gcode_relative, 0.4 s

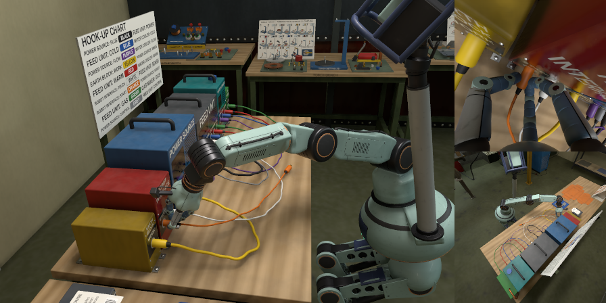R 621 415 79, 48 -13 -87, 1 -99 15, 8, tips 0 -25 145, 3 2 146, -7 2 147. Base. Camera 279 1212 719, 19 -87 -46, -98 -19 -5

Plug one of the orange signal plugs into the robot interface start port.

G91 G1 X-9.8 Y0.5 Z0.1 A0.0 B0.0 C0.0 S29.4
M100 (base) 0.5 0.1 0.0
